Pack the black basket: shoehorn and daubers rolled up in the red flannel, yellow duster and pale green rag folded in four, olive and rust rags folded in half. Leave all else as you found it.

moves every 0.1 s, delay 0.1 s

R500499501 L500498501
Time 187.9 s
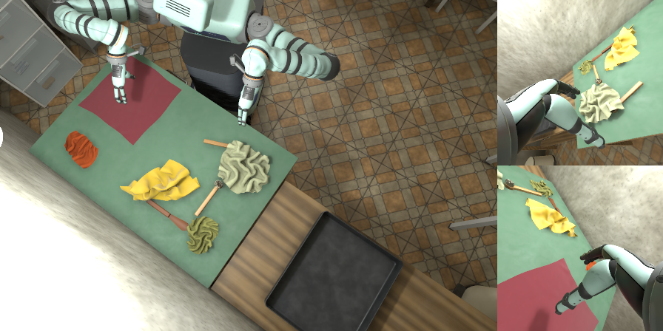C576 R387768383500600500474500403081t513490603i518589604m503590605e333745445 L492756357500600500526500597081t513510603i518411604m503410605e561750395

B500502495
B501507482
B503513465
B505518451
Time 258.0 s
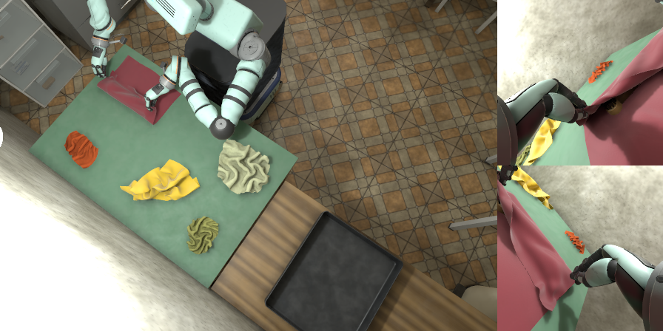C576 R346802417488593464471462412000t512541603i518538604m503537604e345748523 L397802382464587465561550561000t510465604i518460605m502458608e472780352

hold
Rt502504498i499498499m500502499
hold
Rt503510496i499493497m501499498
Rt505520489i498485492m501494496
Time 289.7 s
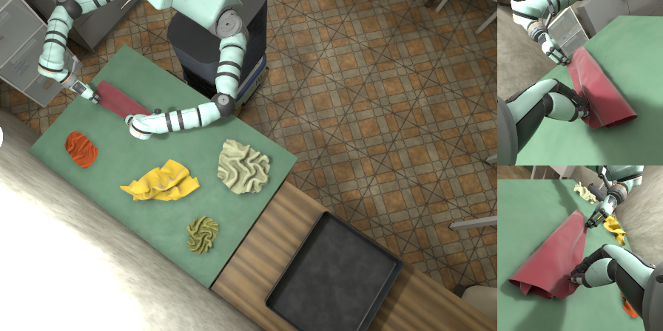C576 R341807393510599509570499429000t513536605i518543605m503540605e318773477 L386807365505599512590500457000t513463604i518453605m503459606e473772369

R509498512 L509498512 B513500500
R507498511 L508498511 B512500500
R506499510 L507498509 B511500499
R505499508 L506498507 B509500499
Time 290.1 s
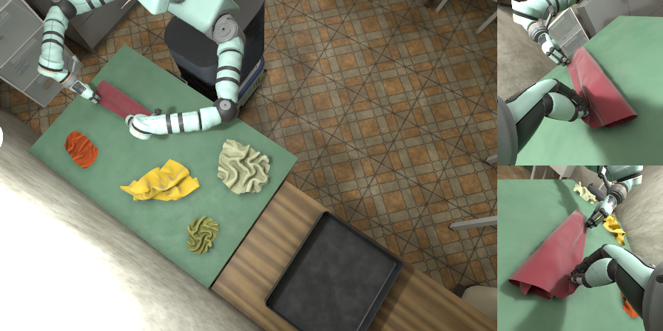C576 R341807394510599509570499429000t513536605i518543605m503540605e312773477 L386807364505599512590500457000t513463604i518453605m503459606e474772365

R504498506 L505498506 B506500500
R503498504 L504498504500499500500 B503500500
R502497503
hold
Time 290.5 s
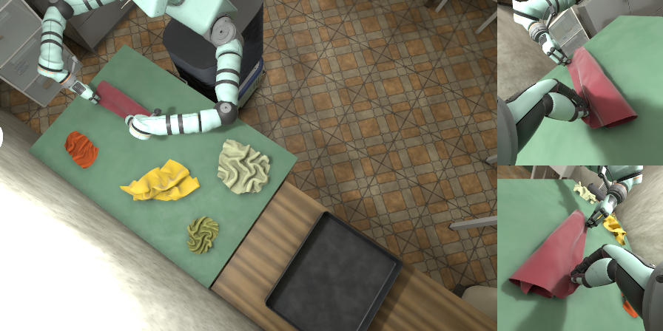C576 R341806394510599509570499429000t513536605i518543605m503540605e311773477 L386807364505599513591501458000t513463604i518453605m503459606e475772363

hold
R500499501
hold
hold
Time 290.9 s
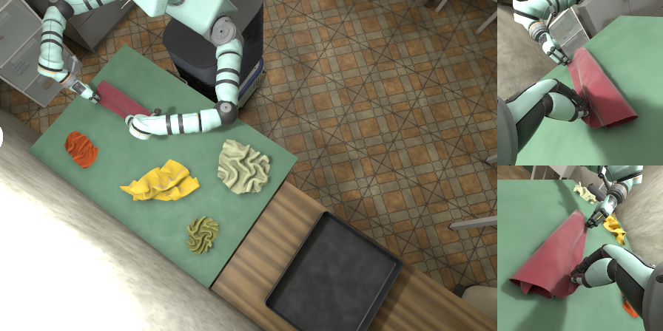C576 R341807394510599509571499429000t513536605i518543605m503540605e311773477 L386807364505599513591501458000t513463604i518453605m503459606e475772363

R501498501
hold
R500498501502501498500 L501498500503499499500
R499498500505503494500 L500498499508496497500
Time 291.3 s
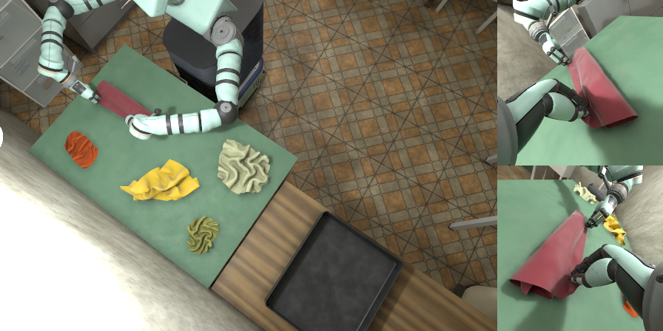C576 R341806394512599510570499429000t513536605i518543605m503540605e311773476 L386807365506599515591501458000t513463604i518453605m503459606e475772363

R498498499507505491500 L500498498511495496500
R498498499508506490500 L500498497511495497500
R498498500507505491500 L500497497511495497500
R498498500507505491500 L501497498511495496500
